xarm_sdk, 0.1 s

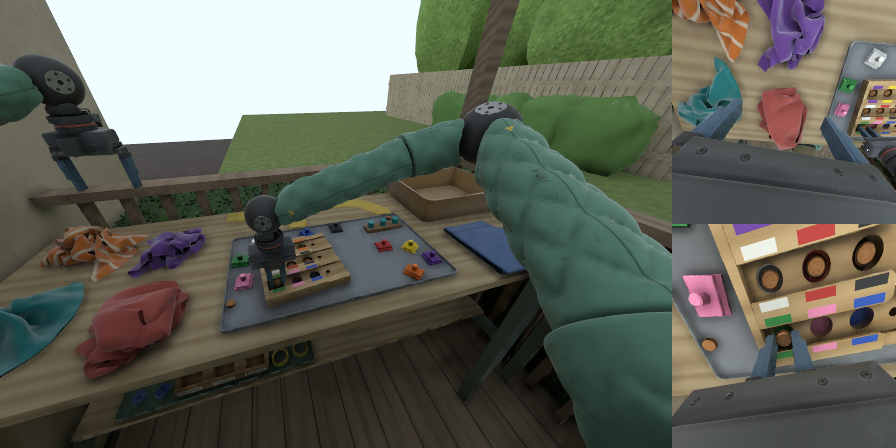R 613 78 852, 0 0 -100, 24 -97 0, 21. L 739 451 1107, 0 0 -100, 0 -100 0, 110. Camera 145 -11 1314, 84 -14 -53, -16 -99 0
right.set_servo_cartesian([613.0, 78.0, 852.1, 179.9, 0.0, 13.9])
right.set_gripper_position(163)
left.set_servo_cartesian([738.9, 451.2, 1107.2, 180.0, 0.1, 0.0])
left.set_gripper_position(850)

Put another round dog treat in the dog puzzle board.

right.set_servo_cartesian([612.9, 78.0, 841.3, 179.9, 0.0, 13.9])
right.set_gripper_position(162)
left.set_servo_cartesian([739.0, 451.1, 1107.2, 180.0, 0.0, 0.0])
